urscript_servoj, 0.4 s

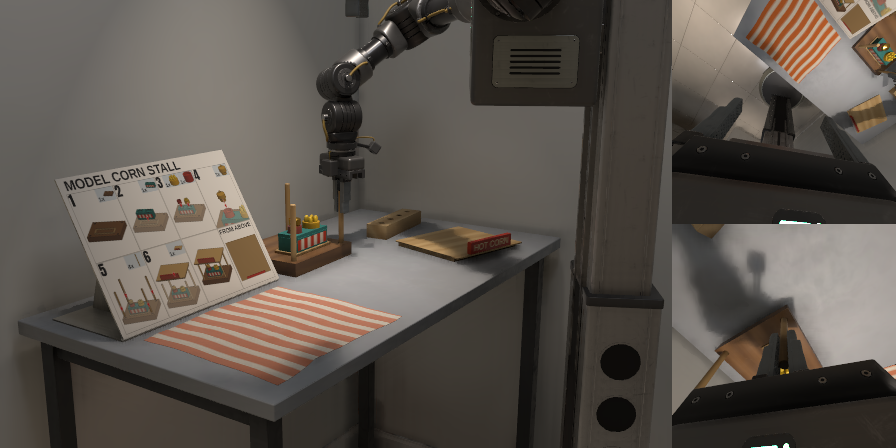R joints 76 62 -112 101 -57 -13 79, 412 -450 114, 0 0 -100, -74 68 0, 11. L joints 134 12 -85 129 -70 41 -143, 312 57 545, 0 0 -100, 0 -100 0, 110. Torso joints 905. Base. Camera 144 1375 519, 15 -96 -23, -99 -15 0
servoj([1.3202, 1.0786, -1.9536, 1.7675, -0.9912, -0.2292, 1.3875]) # right
rq_move(230) # right
servoj([2.3320, 0.2059, -1.4754, 2.2509, -1.2170, 0.7164, -2.4958]) # left
rq_move(0) # left
set_torso([0.905])
set_base([0.000, 0.000, 0.0000])

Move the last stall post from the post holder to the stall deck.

servoj([1.4228, 1.1396, -1.9091, 1.8825, -1.1298, -0.2005, 1.4512]) # right
rq_move(153) # right
servoj([2.3320, 0.2059, -1.4758, 2.2500, -1.2172, 0.7164, -2.4966]) # left
